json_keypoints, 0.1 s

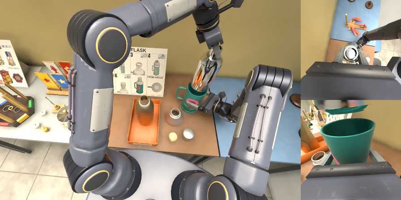R 539 -126 105, 45 85 -27, 88 -47 0, 103. L 540 -131 426, 13 -52 -85, -97 -23 0, 40. Base. Head 13 58. Camera 41 14 798, 51 12 -85, 22 -97 0
{"right": {"points": [485.1, -227.7, 137.9, 484.6, -96.7, 105.4, 593.6, -154.5, 105.2]}, "left": {"points": [525.0, -68.6, 528.0, 510.7, -137.6, 426.2, 569.4, -123.6, 426.4]}, "base": [0.0, 0.0, 0.000], "head": [0.226, 1.012]}

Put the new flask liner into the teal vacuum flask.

{"right": {"points": [485.5, -227.5, 137.6, 489.2, -98.9, 104.9, 589.5, -151.9, 104.7]}, "left": {"points": [526.0, -66.3, 519.4, 516.4, -134.0, 417.6, 565.5, -122.4, 417.7]}, "base": [0.1, -0.2, 0.000], "head": [0.223, 1.009]}
